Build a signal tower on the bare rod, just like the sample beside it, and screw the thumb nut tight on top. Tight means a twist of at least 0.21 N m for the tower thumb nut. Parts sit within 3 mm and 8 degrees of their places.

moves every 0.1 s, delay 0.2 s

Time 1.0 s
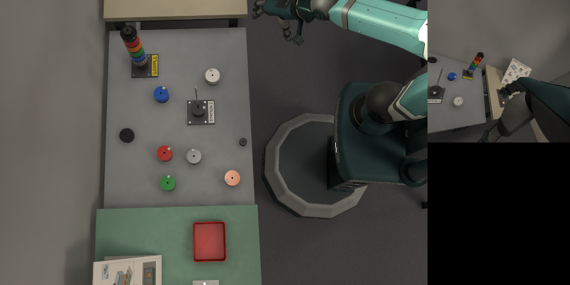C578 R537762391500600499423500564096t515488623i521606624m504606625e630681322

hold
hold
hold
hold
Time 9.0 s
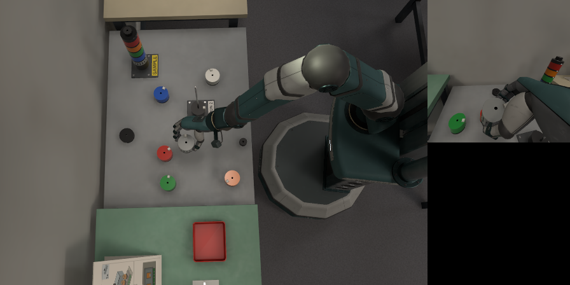C578 R474819319473586456415500553050t515513624i521578625m504578625e558700331

R507460538500508499500
R508463541500508499500
R508466543500509500500
R509474546501510500500
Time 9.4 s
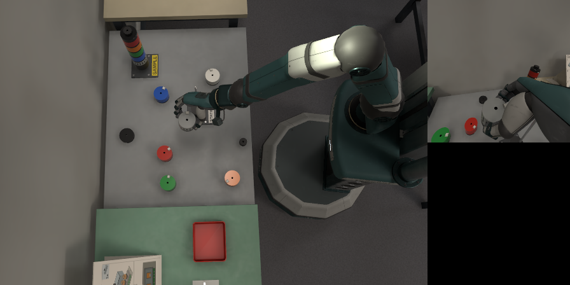C578 R476801333468586459421500562050t515513624i521578625m504578625e573690336

R511483547501510500500
R510496539501508500500
R508507528500506500500
R505509515
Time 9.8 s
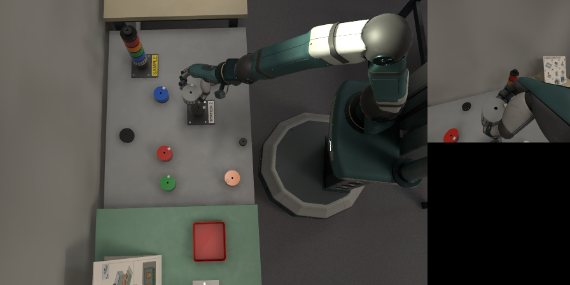C578 R480790351463586464430500572050t515513624i521578625m504578625e583685339

R502504507
hold
R500499501500500500500
R500501500
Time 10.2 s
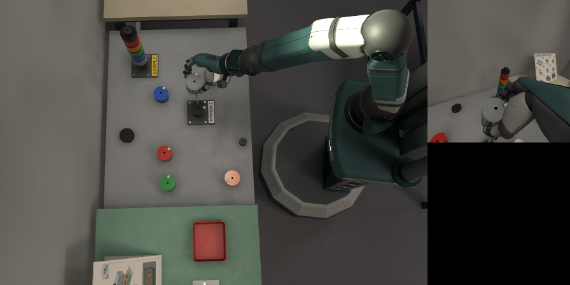C578 R482792359461586466434500575050t515513624i521578625m504578625e583686341

R500506500
R500512501
R500513501
R500511500
